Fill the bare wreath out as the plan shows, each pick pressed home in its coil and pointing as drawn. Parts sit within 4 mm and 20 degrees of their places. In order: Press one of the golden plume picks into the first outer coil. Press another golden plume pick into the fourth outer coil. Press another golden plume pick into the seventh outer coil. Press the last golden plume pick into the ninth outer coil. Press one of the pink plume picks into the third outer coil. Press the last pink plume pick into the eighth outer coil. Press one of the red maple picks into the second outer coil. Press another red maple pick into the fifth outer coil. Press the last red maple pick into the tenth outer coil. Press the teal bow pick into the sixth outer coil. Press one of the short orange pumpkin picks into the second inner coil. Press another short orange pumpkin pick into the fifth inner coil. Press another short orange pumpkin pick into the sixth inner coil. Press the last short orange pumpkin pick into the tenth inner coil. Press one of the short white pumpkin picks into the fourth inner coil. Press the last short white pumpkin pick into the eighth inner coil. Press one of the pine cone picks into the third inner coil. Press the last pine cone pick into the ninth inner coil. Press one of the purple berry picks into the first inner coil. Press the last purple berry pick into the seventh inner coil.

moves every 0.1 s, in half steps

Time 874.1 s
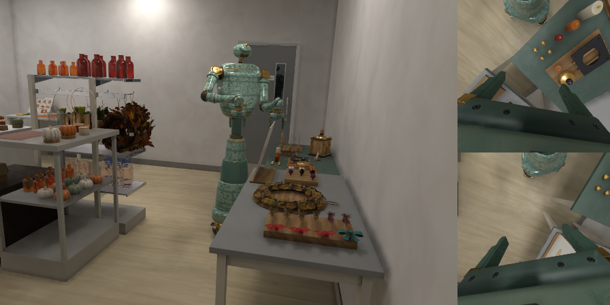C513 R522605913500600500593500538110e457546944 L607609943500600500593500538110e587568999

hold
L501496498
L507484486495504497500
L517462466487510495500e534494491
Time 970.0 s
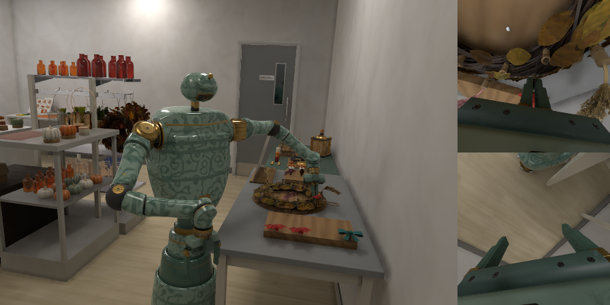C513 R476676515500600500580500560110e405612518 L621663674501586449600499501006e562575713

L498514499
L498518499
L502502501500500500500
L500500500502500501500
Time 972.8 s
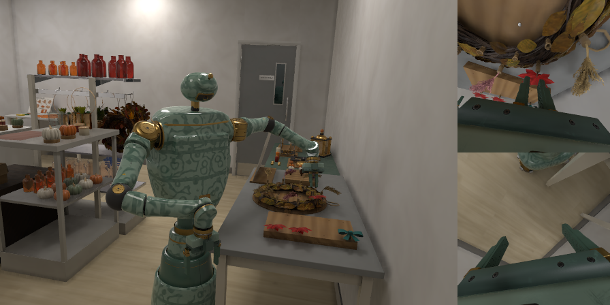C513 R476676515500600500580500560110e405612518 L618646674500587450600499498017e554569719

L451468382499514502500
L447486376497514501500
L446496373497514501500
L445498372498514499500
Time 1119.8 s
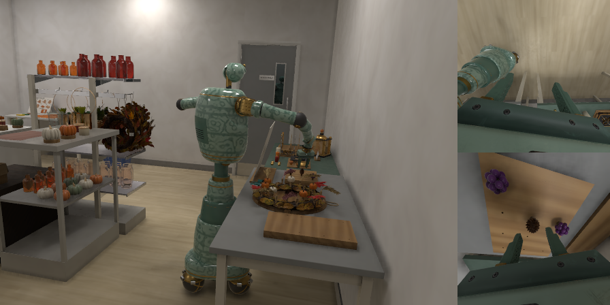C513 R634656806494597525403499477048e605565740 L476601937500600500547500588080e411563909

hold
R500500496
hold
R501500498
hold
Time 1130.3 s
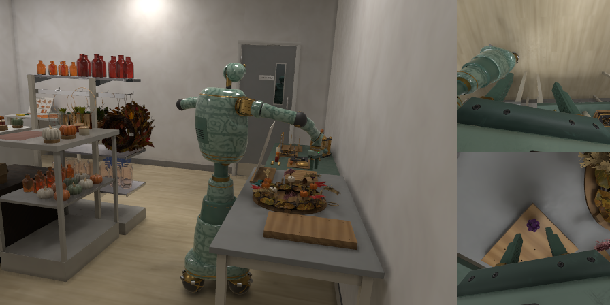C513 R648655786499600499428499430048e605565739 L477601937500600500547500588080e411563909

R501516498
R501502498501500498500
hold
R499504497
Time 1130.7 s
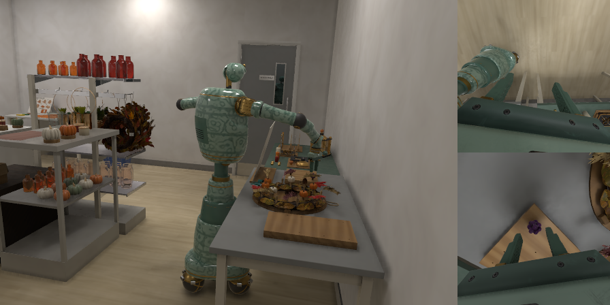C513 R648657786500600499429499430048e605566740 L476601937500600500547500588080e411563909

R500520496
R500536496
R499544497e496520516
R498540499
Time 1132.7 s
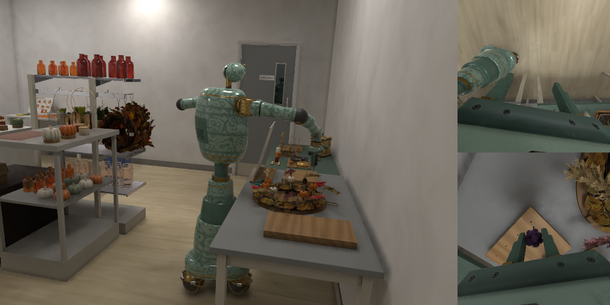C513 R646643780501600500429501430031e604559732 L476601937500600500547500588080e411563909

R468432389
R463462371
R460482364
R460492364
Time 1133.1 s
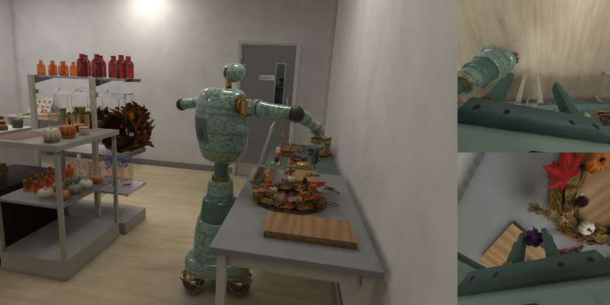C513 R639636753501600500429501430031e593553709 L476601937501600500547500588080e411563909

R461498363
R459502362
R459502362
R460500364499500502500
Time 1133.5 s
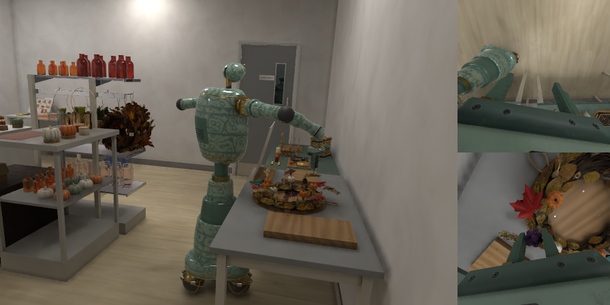C513 R630636725500600500429500430031e575553691 L476601937501600500547500588080e411563909

R463500364
R462502365
R462518372e437504470 Le500498500
R466548383e461506484
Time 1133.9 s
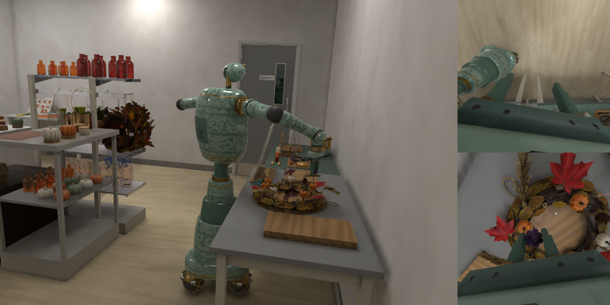C513 R622638697500600500429500430031e560553683 L476601937501600500547500588080e411563909

R477568414e488508498
R487572451
R498554483
R498526495
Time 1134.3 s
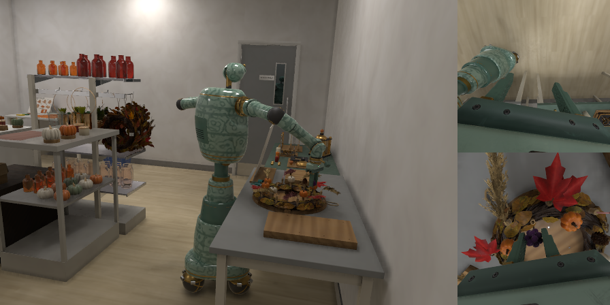C513 R620651688499600500429499430031e561554683 L477601937500600500547500588080e411563909

R500504500498500499500
hold
hold
R502502501
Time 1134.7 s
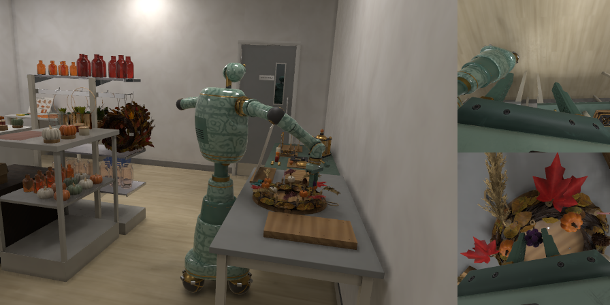C513 R620651688500600499429499430031e561554683 L476601937500600500547500588080e411563909

R503506499
R505510498
R505510498
R503510499
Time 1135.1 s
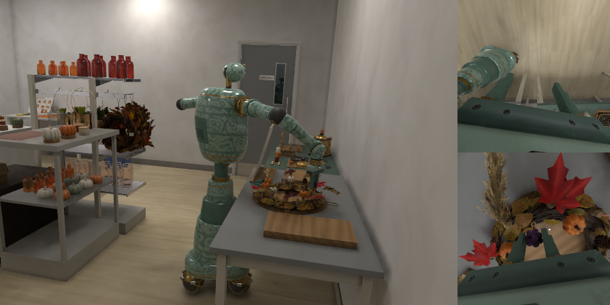C513 R621653688500600499429499430031e563554684 L476601937500600500547500588080e411563909

R502510501
R500512500
R500512500
R500510500
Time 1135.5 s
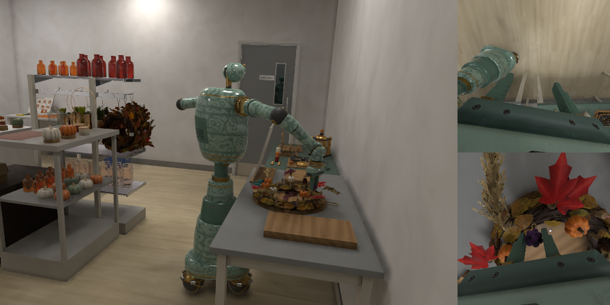C513 R621656688500600499429499430031e565554685 L476601937500600500547500588080e411563909

R500510500
R500512500
R500512500
R500510500
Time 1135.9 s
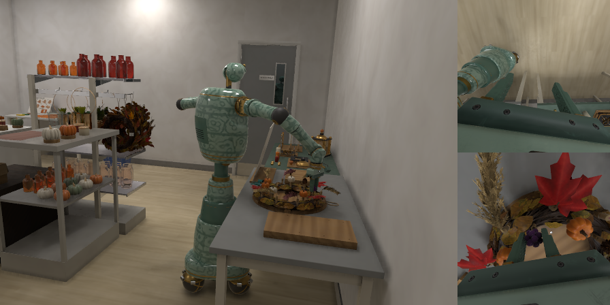C513 R621658688500600499429499430031e567555686 L476601937500600500547500588080e411563909

R500510500
R500510500
R500512500
R500512500
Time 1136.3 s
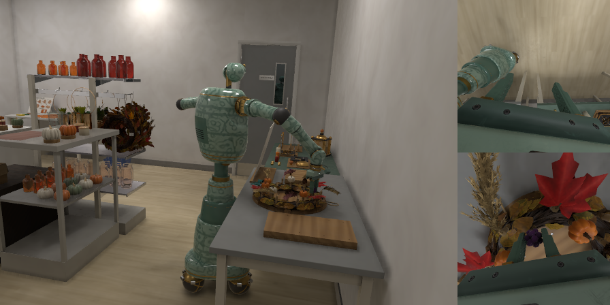C513 R621661688500600499429499430031e569555687 L476601937500600500547500588080e411563909

R500512500
R500510500
R500514500
R500518500
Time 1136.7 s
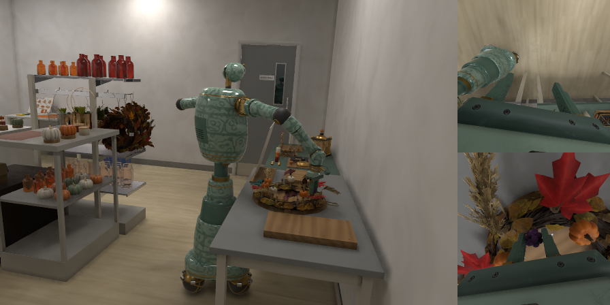C513 R621661688500600499429499430031e570555688 L476601937501600500547500588080e411562909

R501502498
R500502500
hold
hold
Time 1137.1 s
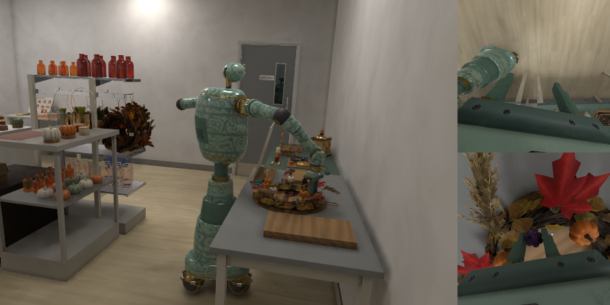C513 R621661687500600499429499430031e570555688 L476601937501600500547500588080e411563909

hold
hold
R499498502
R499496502
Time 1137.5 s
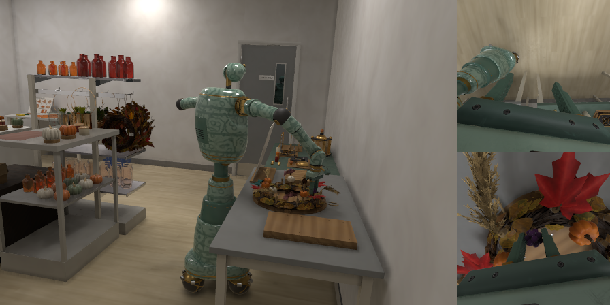C513 R621661688500600499429499430031e570555688 L476601937500600500547500588080e411563909

R500494500
hold
hold
hold
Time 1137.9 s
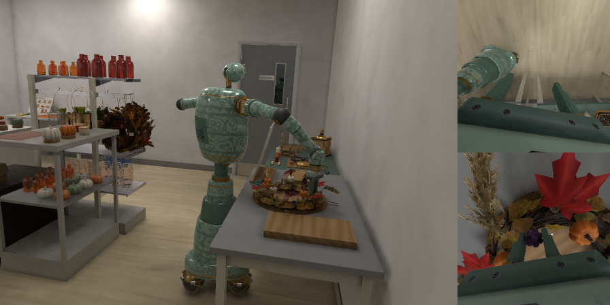C513 R621661688500600499429499430031e569555688 L476601937500600500547500588080e411563909

R500498500500500500511
hold
hold
hold
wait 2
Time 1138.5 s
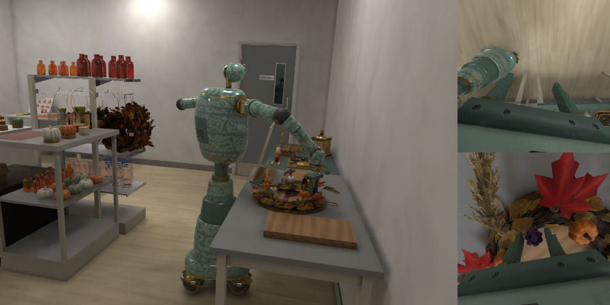C513 R621661688500600499429499430042e569555687 L476601937500600500547500588080e411563909

R497468501
R497438505
R498420530502500501500e458484476
R496426565503500504500e474484484
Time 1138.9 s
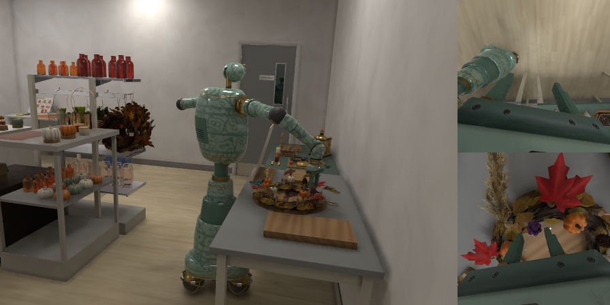C513 R621650690500600500429500430042e562553684 L476601937500600500547500588080e411562909

R495452601503500506500
R496482626505500507505
R495496639508500506500
R493500640508500506500
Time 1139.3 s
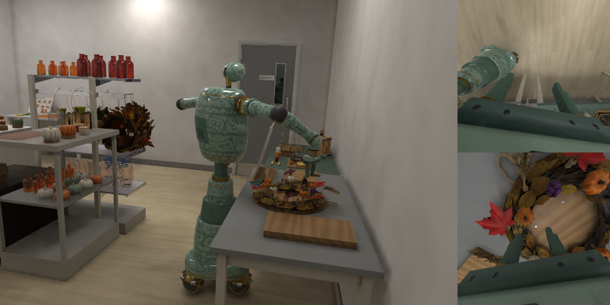C513 R620644714496600503429499430047e566552686 L476601937500600500547500588080e411562909

R492500638507498508500
R493500636507498508500
R495500637508500506500
R495500637506500505500
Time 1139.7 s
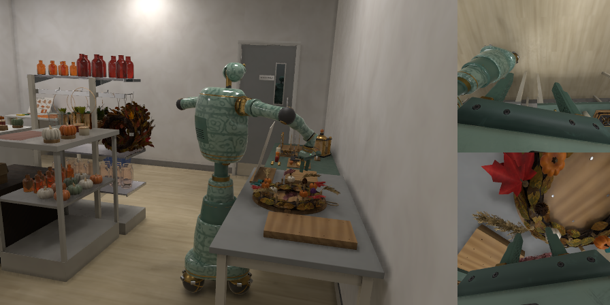C513 R619645743491599508429499430047e579555694 L476601937500600500547500588080e411562909

R495498637506500505500
R493498636508500506500e568508573
R493498636508500506500
R495498637506500505500
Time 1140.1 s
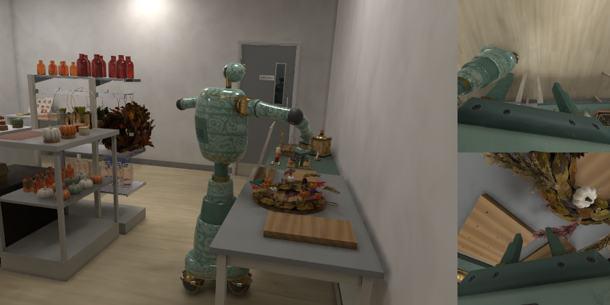C513 R617645772487598512429499430047e593557709 L476601937500600500547500588080e411563909

R493498636506500505500
R493502636508500506500
R494518630508500506500
R495536614507500504500
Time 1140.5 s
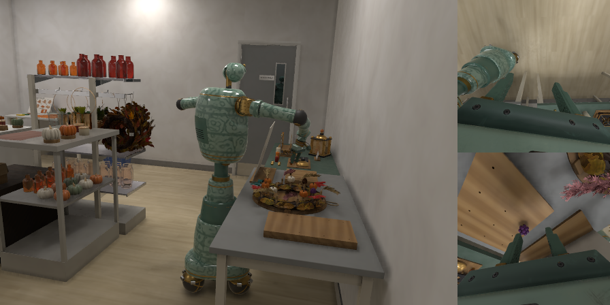C513 R616646800482597516429499430047e603561730 L476601937500600500547500588080e411562909

R497552575
R499556538e504532545
R500538509502500501500e501518521
hold
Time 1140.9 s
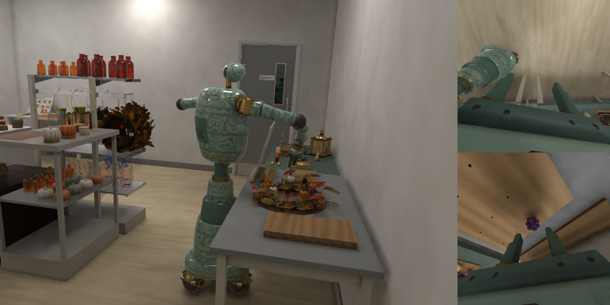C513 R615656811481597518429499429047e605567741 L476601937500600500547500588080e411563909

hold
R501500498
R501504498
R500520500501500498500
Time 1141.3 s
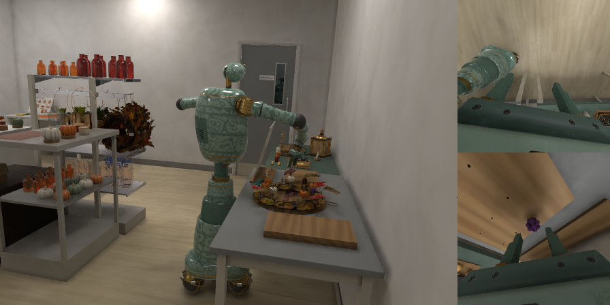C513 R615657811481596518429499429047e605568741 L476601937500600500547500588080e411563909

R499538502
R496546503
R495542504
R496532503
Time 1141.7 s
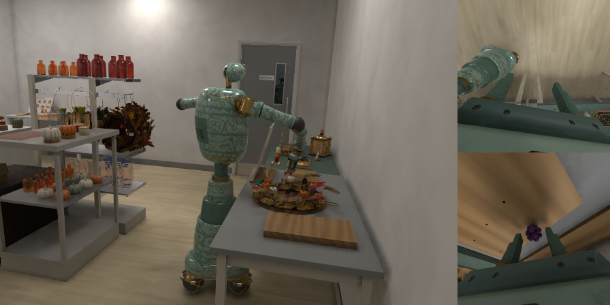C513 R615665811481596518429500429047e604573744 L476601937500600500547500588080e411563909

R499520502
R499510502
hold
hold
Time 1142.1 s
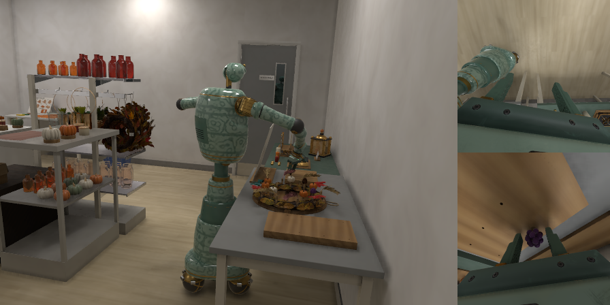C513 R615668812481597518429500429047e603575745 L476601937500600500547500588080e411563909

hold
R501498498500500500478
hold
hold
R498500499
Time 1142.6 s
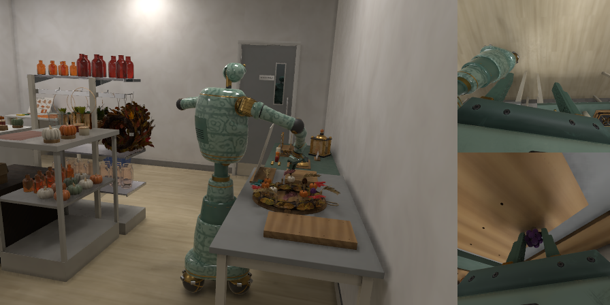C513 R615668812481596519429500429032e603575745 L476601937500600500547500588080e411563909

R498484499500500500490
R498454499500500500490
R498418495500500500490
R496390491e509432462
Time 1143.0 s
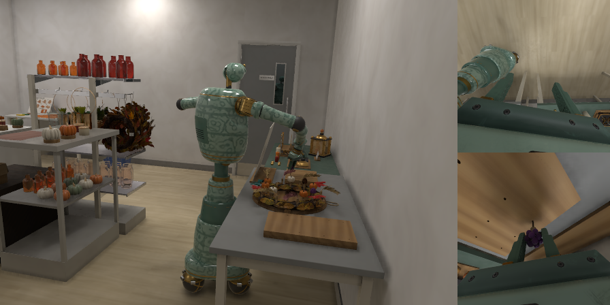C513 R615659811482597519429500429031e604570741 L476601937500600500547500588080e411563909

R484386469e502428445
R467398438
R450426409499500502500
R442456391
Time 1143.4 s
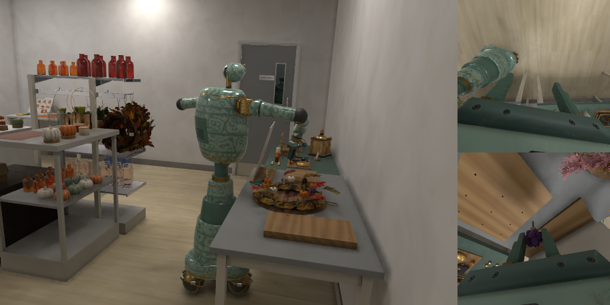C513 R609638800482597519429501430031e602557725 L476601937500600500547500588080e411563909

R439478383
R436490379
R437498377
R436502377
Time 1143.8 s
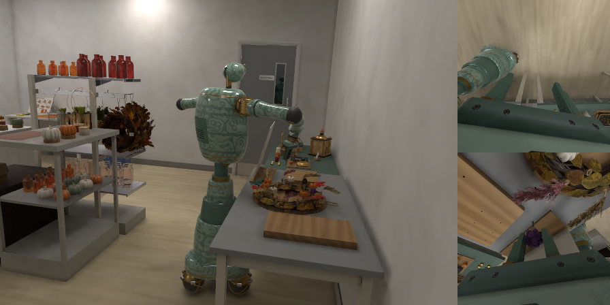C513 R596635776482597519429501430031e586555701 L476601937501600500547500588080e411563909

R435504378
R435506378
R440522386
R447550398e412492457
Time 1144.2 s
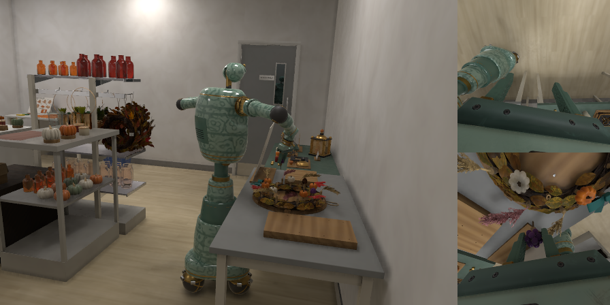C513 R584637751482596519429501430031e562552684 L476601937501600500547500588080e411563909

R463568424e452502480
R481570459497502501500e496506498 Le502500501
R493552483e520502508
R498524495
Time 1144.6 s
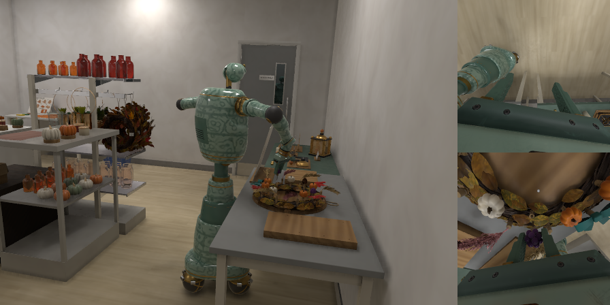C513 R578650741481597518428499430031e559553682 L476601937500600500547500588080e411563909

R498506499
hold
hold
R500502500
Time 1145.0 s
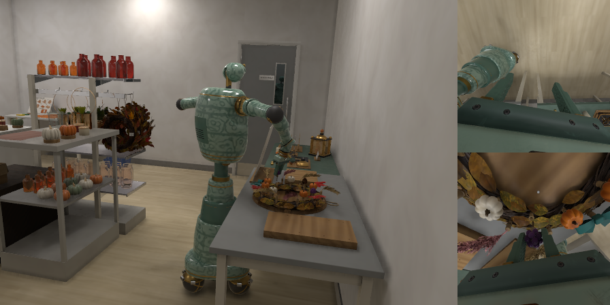C513 R578651741481597518428499430031e559553682 L476601937501600500547500588080e411563909

R500506500
R499510502
R499510502
R500510500
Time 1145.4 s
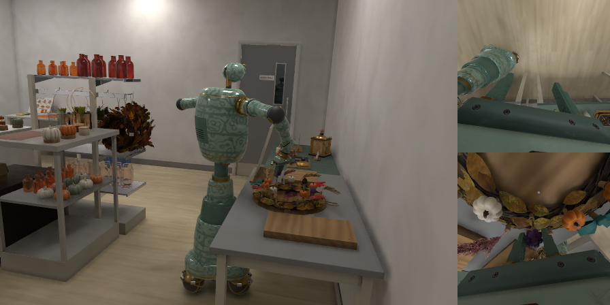C513 R578653741481597518428499430031e561553683 L476601937500600500547500588080e411563909

R500510500
R500512500
R502512501
R500512500
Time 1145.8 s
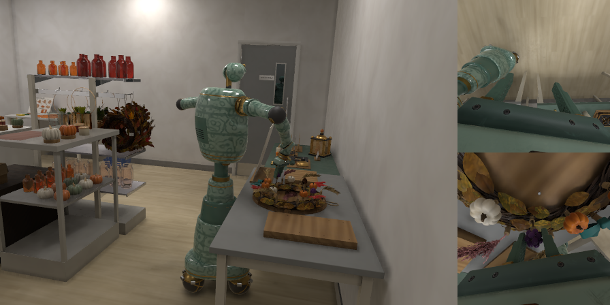C513 R578655741481597518428499430031e563553684 L476601937500600500547500588080e411563909

R500510500
R498512499
R498512499
R500512500
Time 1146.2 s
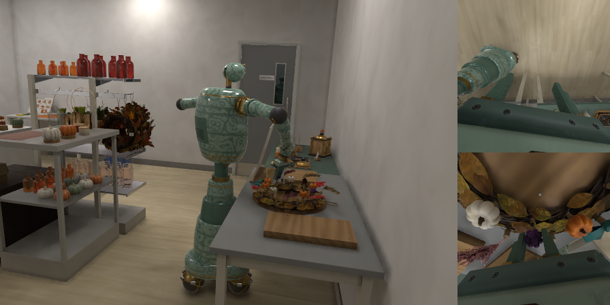C513 R578658741482597518428500430031e565554685 L476601937500600500547500588080e411563909

R500510500
R500510500
R500510500
R500512500
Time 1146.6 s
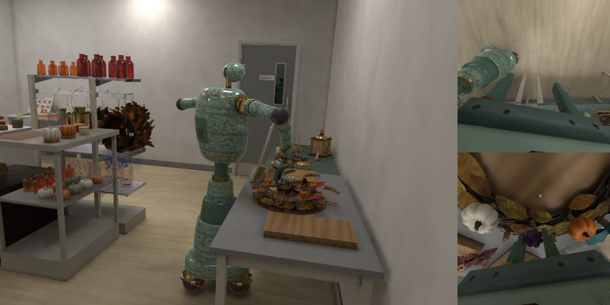C513 R578660741481597518428499430031e567555686 L476601937500600500547500588080e411563909

R500512500
R500512500
R500516500500500500500
R500500500
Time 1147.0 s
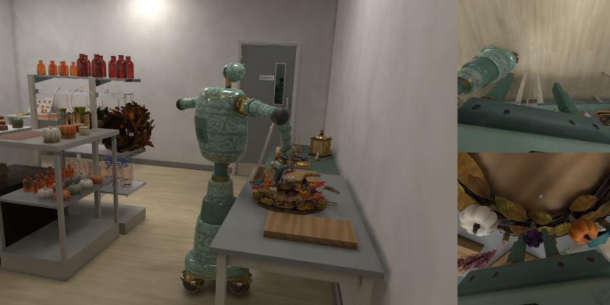C513 R578661741481597518428500430031e567555686 L476601937501600500547500588080e411563909

hold
hold
hold
hold
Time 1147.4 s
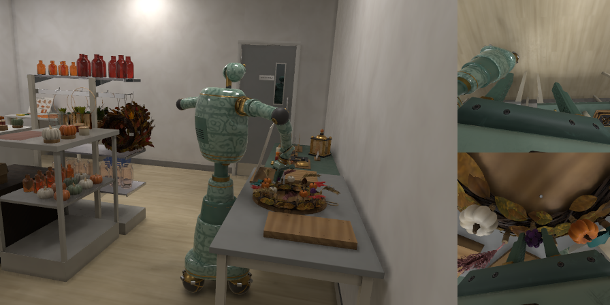C513 R578661741481596519428500430031e567555686 L476601937501600500547500588080e411563909

hold
R500496500
R500494500
R499494502
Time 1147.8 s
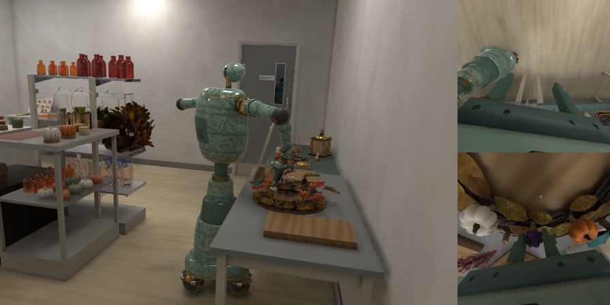C513 R578661741481596519428500430031e567555686 L476601937500600500547500588080e411563909

hold
R500496500
hold
R501496498498498499511
hold
